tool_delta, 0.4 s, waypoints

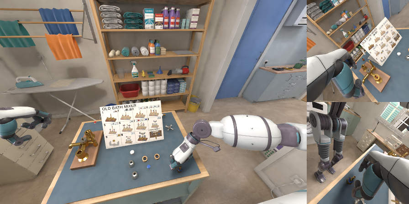R 147 625 259, 0 100 0, -88 -1 -47, 20, tips 24 30 133, 25 86 135, 8 54 93. L -495 366 274, 0 100 0, -22 0 -97, 24, tips 24 -28 133, 25 -89 135, 9 -54 92. Base. Camera 708, 0 59 81, 100 0 0

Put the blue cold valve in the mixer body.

R506499558500499500501t500501500i500498500m500500500 L500500500500500500501t500500500i500500500m500500500 B500500500
